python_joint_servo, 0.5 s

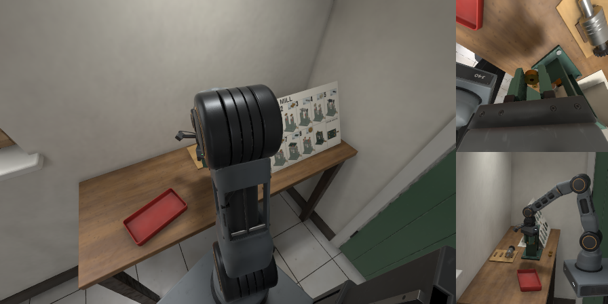R joints 29 9 121 0 50 -66, 379 -179 907, 0 -1 -100, 61 -80 0, 23. Torso joints 414. Base. Head -45 46. Camera -3 109 1443, 49 -49 -72, -71 -70 0
arm.servo_j([0.510, 0.151, 2.111, -0.007, 0.878, -1.156])
arm.gripper.move(0.023)
torso.move(0.414)
base.move(0.000, 0.000, 0.000)
head.move(-0.790, 0.801)

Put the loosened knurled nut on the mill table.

arm.servo_j([0.478, 0.378, 2.173, -0.006, 0.592, -0.250])
arm.gripper.move(0.000)
